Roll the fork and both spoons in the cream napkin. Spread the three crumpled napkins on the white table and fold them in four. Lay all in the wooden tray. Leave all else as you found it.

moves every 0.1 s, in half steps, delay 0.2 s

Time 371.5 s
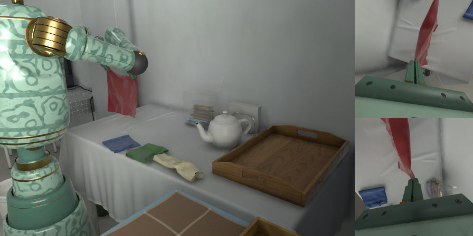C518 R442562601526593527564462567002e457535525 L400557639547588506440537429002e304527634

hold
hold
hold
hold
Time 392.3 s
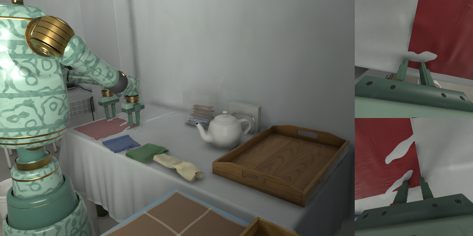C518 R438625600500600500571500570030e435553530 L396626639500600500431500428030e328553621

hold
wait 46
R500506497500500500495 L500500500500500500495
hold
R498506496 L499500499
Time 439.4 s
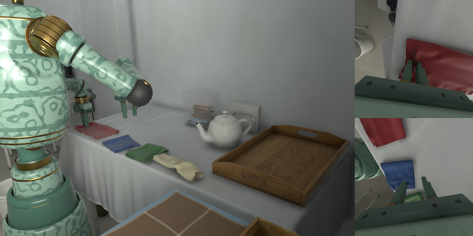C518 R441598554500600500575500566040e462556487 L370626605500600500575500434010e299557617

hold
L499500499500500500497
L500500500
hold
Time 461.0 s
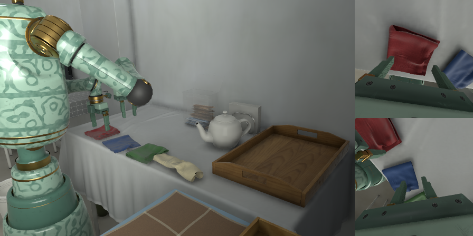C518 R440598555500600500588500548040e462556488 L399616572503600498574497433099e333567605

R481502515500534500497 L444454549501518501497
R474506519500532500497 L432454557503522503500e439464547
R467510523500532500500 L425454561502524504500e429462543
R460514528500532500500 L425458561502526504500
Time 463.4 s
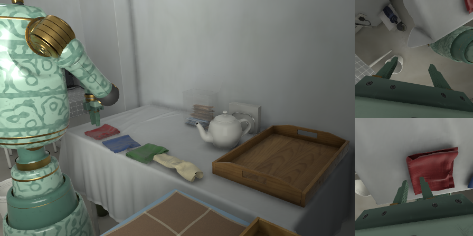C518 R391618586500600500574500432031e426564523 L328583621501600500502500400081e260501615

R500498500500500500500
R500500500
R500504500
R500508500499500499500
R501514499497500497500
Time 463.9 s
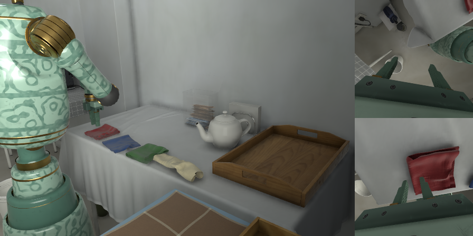C518 R391618586500600500573500432031e426564523 L328583621501600500502500400081e260501615

R503520500
R501522501497500497500
R501522501
R500518500500500497500
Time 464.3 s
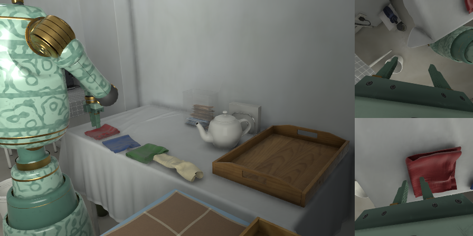C518 R391621586501600499573498432031e424565524 L328583621501600500502500400081e260501615

R500512500500500497500
hold
R500500500
hold
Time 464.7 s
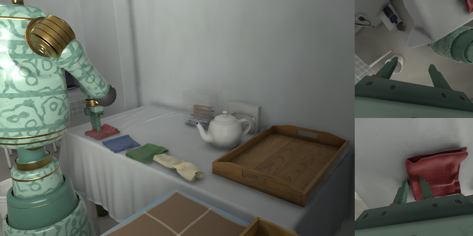C518 R392625587503600497573496432031e422565524 L328583621500600500502500400081e260501615

hold
R500500500500500500496
R500500500500500503493
hold
R499498499501500501496
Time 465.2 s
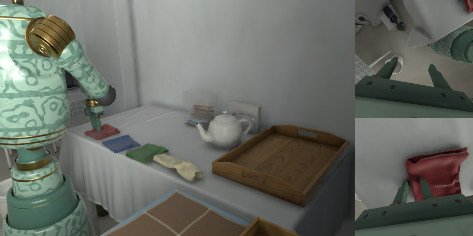C518 R392625587503600497573496432024e422565524 L328583621501600500502500400081e260501615

hold
R500500500503500503496
R500500500503500503500
R500500500503500503496
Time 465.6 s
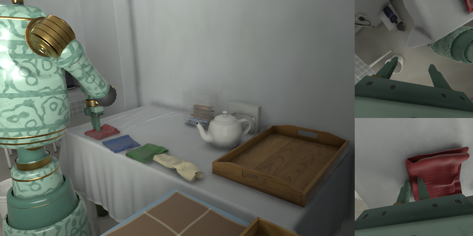C518 R391625587502600498573497432016e423565524 L328583621501600500502500400081e260501615

hold
R500498500
hold
R500496500
hold
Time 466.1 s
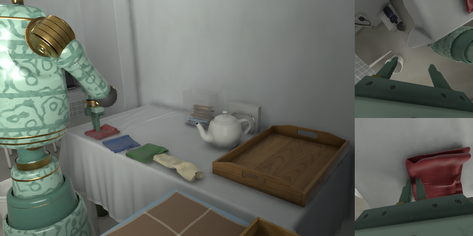C518 R391625587500600500573500432012e424565523 L328583621501600500502500400081e260501615

hold
hold
R499500499500500500497
R499500499500500500509
R499498499500500500497
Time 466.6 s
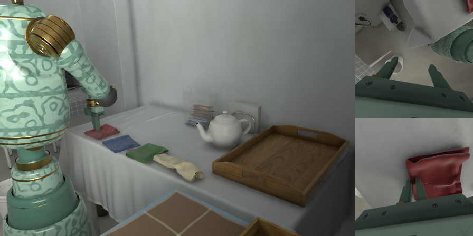C518 R391624587500600500573500432012e424565523 L328583621501600500502500400081e260501615

R500498500500500500497
R500500500500500500497
R500500500500500500497
hold
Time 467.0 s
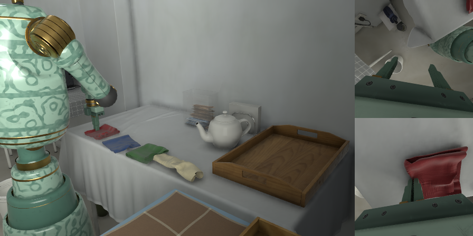C518 R391624587500600500573500432006e424565523 L328583621501600500502500400081e260501615

hold
hold
R500500500500500500509
hold
R500500500500500500509
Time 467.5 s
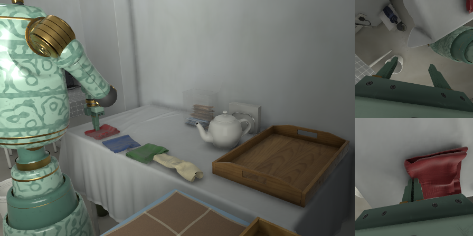C518 R391624587500600500573500432003e424565523 L328583621500600500502500400081e260501615

hold
R501498499
R500492497
R501486499497500497500
R501480499494500494500
R503474497494500492500
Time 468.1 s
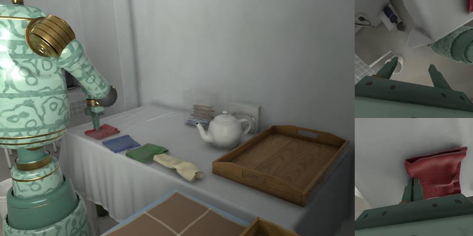C518 R391624587500600500573500432004e424565523 L328583621501600500502500400081e260501615

R506468494494500492500
R508464491491500492500
R511458491490500490500
R513452490488500489500
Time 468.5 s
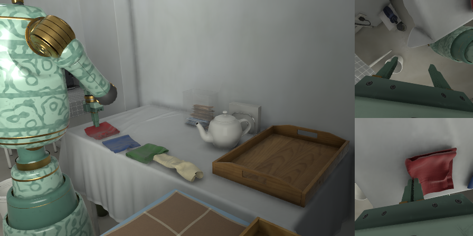C518 R392619586505600496573493432004e424563525 L328583621501600500502500400081e260501615

R514450488488500489500
R515450487488498489500e523460528
R521448487491496489500e538444533
R525446488491494489500e543432533
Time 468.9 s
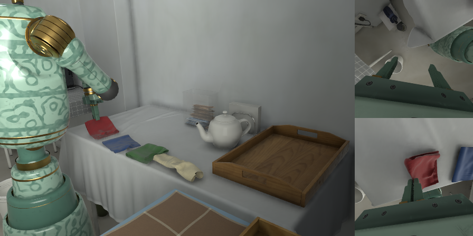C518 R395609584512599489572483433004e425559529 L328583621501600500502500400081e260501615

R528442491491488489500e545422534
R530440492493484487500e542414534
R530444492493484487500e536416529
R527450492493484490500e524426521
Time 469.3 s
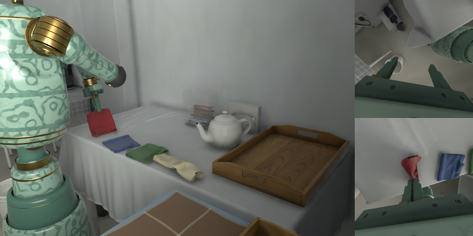C518 R399597582521596485574474438004e434546536 L328583621500600500502500400081e260501615

R521462495496486493500e516448512
R514474497497492494500
R507490498497496497500
R503496500
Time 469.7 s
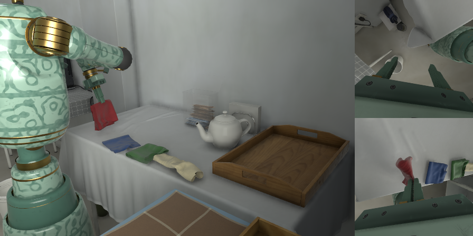C518 R405587581531594484579466449004e440531540 L328583621501600500502500400081e260501615

hold
hold
hold
hold
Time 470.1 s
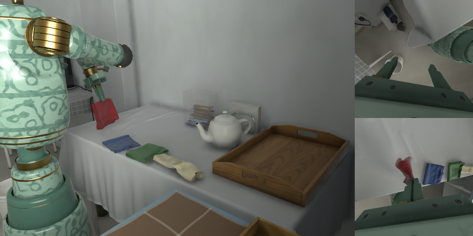C518 R406586581532593484579464451004e440529541 L328583621500600500502500400081e260501615

hold
hold
hold
B500498500
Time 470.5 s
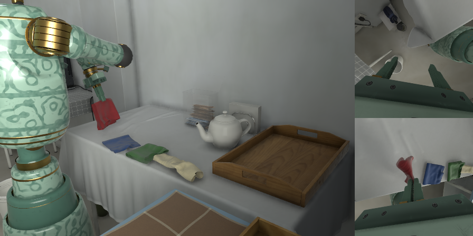C518 R406586581532593484579464450004e440529541 L328583621500600500502500400081e260501615

B500490500
B500478500
B500466500
B500456500
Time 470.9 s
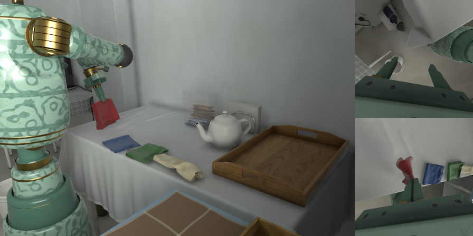C518 R406586580532593483579464451004e441529539 L328583620501600500502500400081e262501614

B499448500
B499442500
B500439500
B500438500
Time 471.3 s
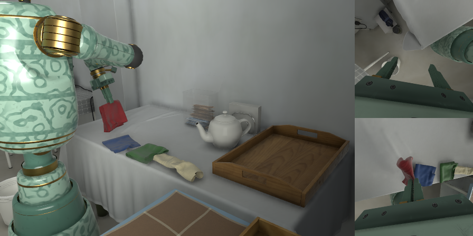C518 R420586568532593483579464450004e454529527 L342583607501600500502500400081e274501601

R500500500 B500439500
B500445500
B500451500
B499460500
